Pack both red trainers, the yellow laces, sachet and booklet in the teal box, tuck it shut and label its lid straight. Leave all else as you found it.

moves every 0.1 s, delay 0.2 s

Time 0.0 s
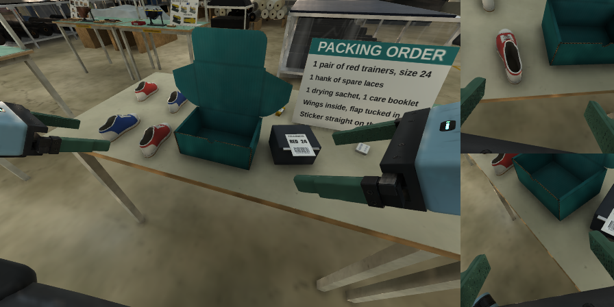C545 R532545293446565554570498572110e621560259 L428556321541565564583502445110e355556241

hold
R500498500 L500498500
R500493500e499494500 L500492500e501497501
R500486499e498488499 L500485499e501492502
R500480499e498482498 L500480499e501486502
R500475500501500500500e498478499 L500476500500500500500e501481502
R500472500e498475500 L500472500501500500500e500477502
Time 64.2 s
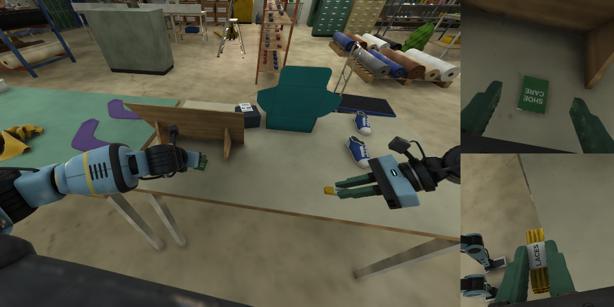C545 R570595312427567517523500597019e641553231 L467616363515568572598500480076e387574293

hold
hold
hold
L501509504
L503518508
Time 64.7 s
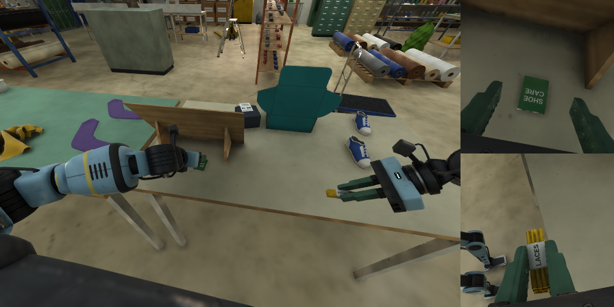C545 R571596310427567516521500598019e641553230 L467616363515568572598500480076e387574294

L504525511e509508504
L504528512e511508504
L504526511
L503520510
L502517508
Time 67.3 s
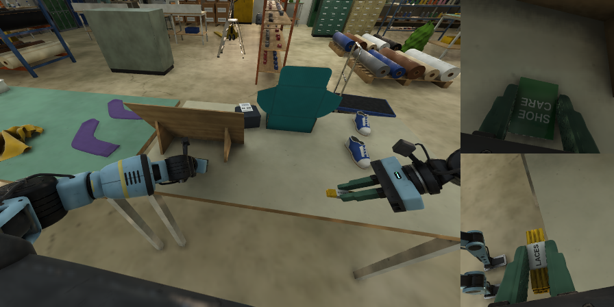C545 R571596311427567516521500598019e641553231 L470636374514568572598500480044e396582296

L507469485498512501500e485478501
L510471479497519501500
L513474475496524501500
L514477472496526500500
L514479472496527500500
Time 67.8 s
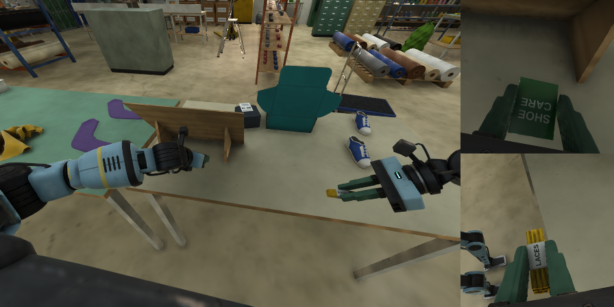C545 R571595311427566516521500598019e641553230 L473622366529571564591500459044e390573296

L513480472497528499500
L513481472498528499500e489479497
L512482472499528499500
L512482471499528499500
L511482470500528498500
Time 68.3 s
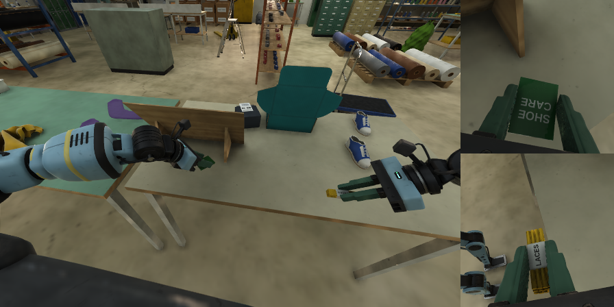C545 R571595310427567516521500598019e641553230 L481610351556574538559497420044e383562294

L510482470501527497500
L509482470502527497500
L508483471502526497500
L506485474502522497500
L505488478502518497500
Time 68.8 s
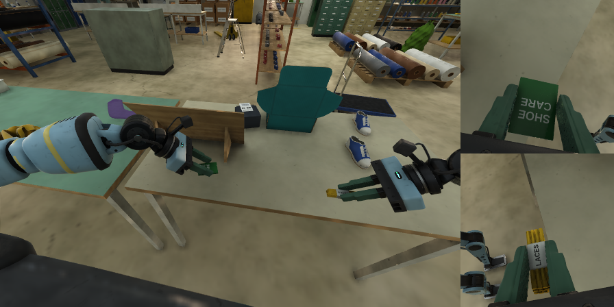C545 R571595310427567516521500598019e641553230 L486600335570571507512497401044e380558292

L504491483501513498500
L503494488500508499500
L501497494500504500500
L500500498500502500500
hold
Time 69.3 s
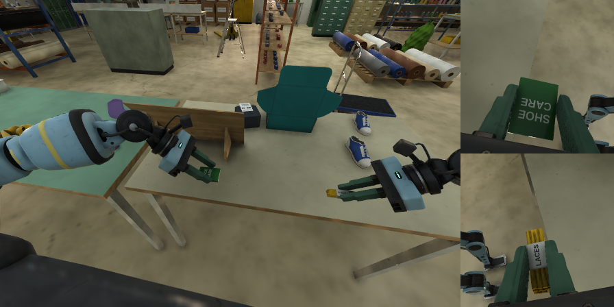C545 R571595310427567516521500598019e641553230 L488595325572568490486500401044e381559293

hold
hold
B501499498
B501496495
B501493491
B501490487
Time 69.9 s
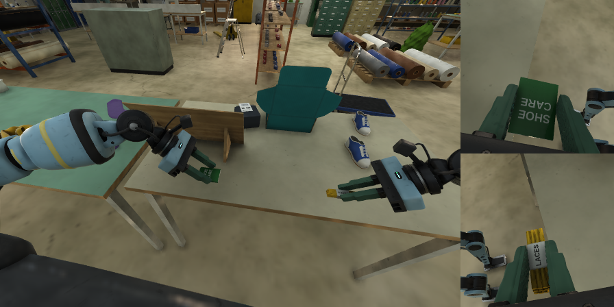C545 R571595310427567516521500598019e641553231 L488595325572568489485500401044e381559293

B502487483
B503484480
B503481477
B503479474
B504477470
